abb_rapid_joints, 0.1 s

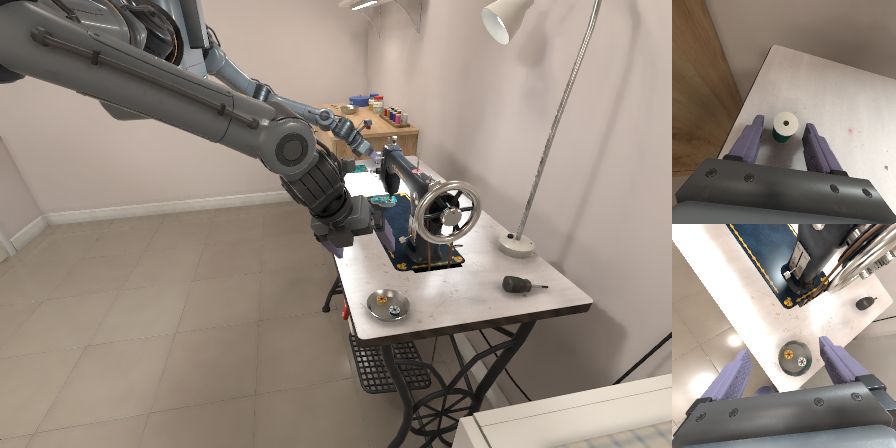R joints 40 99 -70 119 -29 1 -140, 406 -429 893, 46 30 -83, 85 -43 32, 94. L joints 33 46 -52 78 -14 -36 -105, 668 368 784, 74 9 -67, 12 -99 0, 55. Torso joints 403. Base. Camera 276 -932 1238, 13 86 -50, 98 -17 -3
T_ROB_R: MoveAbsJ [40.3,98.8,-69.6,119.0,-28.6,1.2,-140.4], vmax, fine, tool0;
T_ROB_R: g_MoveTo 94.0;
T_ROB_L: MoveAbsJ [33.4,45.5,-51.7,77.9,-13.6,-36.2,-104.9], vmax, fine, tool0;
T_ROB_L: g_MoveTo 54.7;
Set_torso [403.4];
Set_base [0.0,0.0,0.0];

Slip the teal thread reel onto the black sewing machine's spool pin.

T_ROB_L: MoveAbsJ [33.4,45.5,-51.7,77.9,-13.5,-36.2,-105.0], vmax, fine, tool0;
T_ROB_L: g_MoveTo 14.7;
Set_base [0.0,0.2,0.0];
